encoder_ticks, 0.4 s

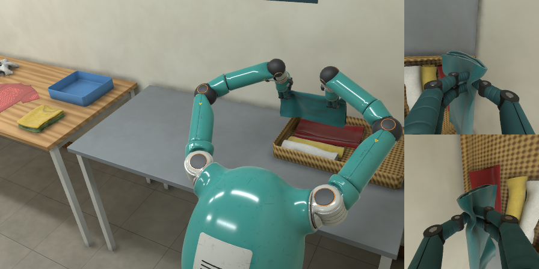R joints 140 55 -76 83 79 -85 -121, 676 -98 254, 61 0 -79, -79 0 -61, 3, tips 0 -10 144, 12 9 144, -12 10 145. L joints 142 57 -80 84 -99 83 58, 677 111 256, 62 0 -78, 78 0 62, 2, tips 0 8 143, 12 -11 145, -12 -11 145. Torso joints 331. Base. Camera -853 -432 1153, 69 46 -56, 50 -86 -10
3644,2675,1182,2989,2951,1078,671,3,0,-10,144,12,9,144,-12,10,145,3666,2701,1142,3000,922,2992,2713,2,0,8,143,12,-11,145,-12,-11,145,331,0,0,2048

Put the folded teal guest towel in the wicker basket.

3645,2675,1182,2990,2950,1077,672,0,0,10,133,12,-4,139,-12,-4,138,3666,2703,1142,3003,922,2992,2714,0,0,-10,133,12,4,138,-12,5,138,331,4,-36,2048
